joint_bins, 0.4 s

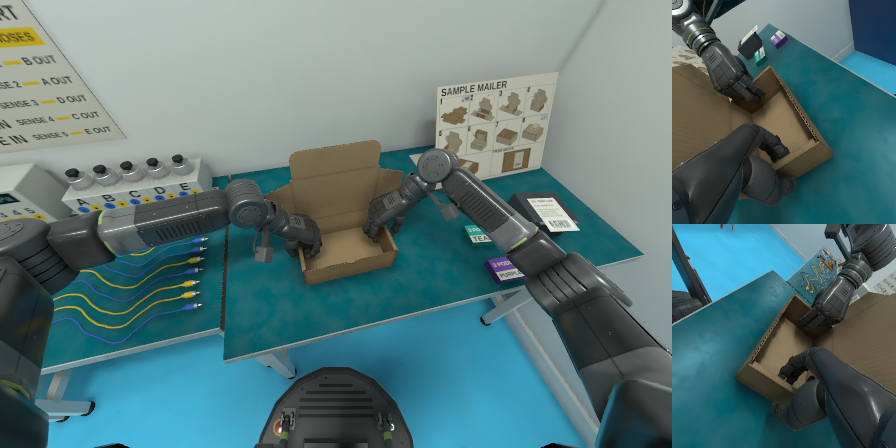R joints 57 31 -50 84 85 -86 -63, 484 -126 48, 3 -6 -100, -22 97 -7, 25, tips 15 27 125, 24 67 125, 6 67 125, -10 40 65, -21 39 60. L joints 75 43 -88 107 77 -52 -11, 432 81 37, 0 10 -100, -28 96 9, 11, tips 14 -30 124, 23 -56 123, 6 -55 123, -10 -43 51, -23 -42 51. Torso joints 240. Base. Head 0 47. Camera 111 0 571, 62 0 -79, 0 -100 0

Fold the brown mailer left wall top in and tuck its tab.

128 128 128 128 128 128 128 65 128 128 128 128 128 128 128 128 128 128 127 128 128 128 128 128 128 128 128 128 128 128 70 128 132 128 129 121 129 128 120 129 128 130 135 128 129 131 128 128 128 128 128 128
